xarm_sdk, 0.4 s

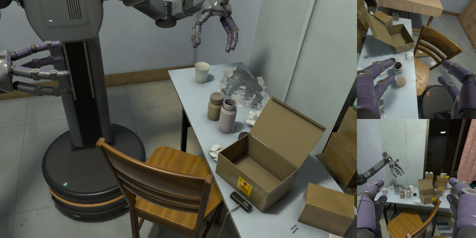R 617 -4 491, -11 99 -7, 99 12 5, 151, tips 22 -87 176, 22 87 176, -22 87 176, -22 -87 176. L 362 525 364, 63 -22 -74, -10 -97 20, 116, tips 22 70 176, 22 -65 176, -22 -65 176, -22 65 176. Camera 1411 88 957, -73 21 -65, 26 97 3
right.set_servo_cartesian([617.3, -3.7, 491.1, 145.7, -85.1, 130.8])
right.set_gripper_position(850)
right.move_thumb(22.1, -87.4, 176.0)
right.move_index(22.1, 87.2, 176.1)
right.move_middle(-22.1, 87.2, 176.1)
right.move_ring(-22.1, -87.2, 176.1)
left.set_servo_cartesian([361.6, 524.5, 364.3, 164.9, -39.8, 3.8])
left.set_gripper_position(651)
left.move_thumb(22.1, 70.0, 176.3)
left.move_index(22.1, -65.2, 176.1)
left.move_middle(-22.1, -65.2, 176.1)
left.move_ring(-22.1, 65.2, 176.1)

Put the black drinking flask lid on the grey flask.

right.set_servo_cartesian([617.1, -3.9, 491.2, 145.6, -85.2, 130.9])
left.set_servo_cartesian([357.8, 520.0, 341.9, 156.1, -34.3, 23.9])
left.set_gripper_position(484)
left.move_thumb(22.1, 56.6, 176.3)
left.move_index(22.1, -46.4, 176.1)
left.move_middle(-22.1, -46.4, 176.1)
left.move_ring(-22.1, 46.4, 176.1)
